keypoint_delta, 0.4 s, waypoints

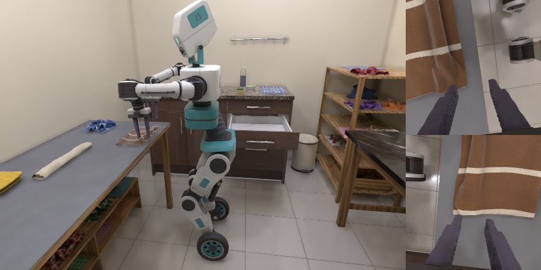R -371 488 1706, 0 100 0, -98 -1 17, 38. L -369 507 1369, 7 100 -1, 98 -7 -16, 51. Base. Camera 1351, -1 35 94, 100 2 0

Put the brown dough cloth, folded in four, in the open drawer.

R438502479512497469511503528 L507503541488504531490497473 B500500500
